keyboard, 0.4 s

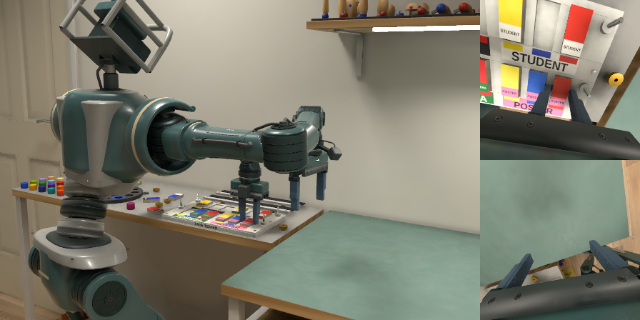R 176 351 1258, 1 100 0, -63 0 -77, 110. L 31 483 1510, -1 100 0, 86 0 -51, 35. Base. Camera 514, 0 19 98, 100 -1 0

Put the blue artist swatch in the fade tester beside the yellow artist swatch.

L> a18 r45 w16 e2
